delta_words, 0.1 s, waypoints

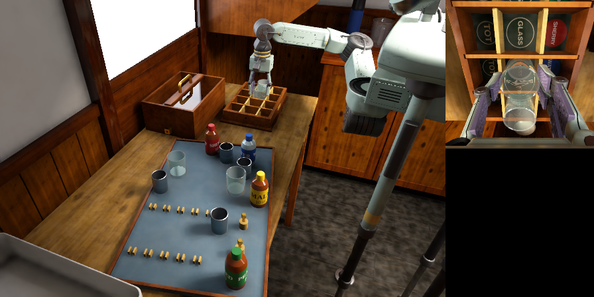R 150 589 1204, 0 100 0, -93 0 37, 54. Base. Camera 665, 0 59 80, 100 1 0

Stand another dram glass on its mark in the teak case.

R up 1 tipaway 0 open 9 B500500500
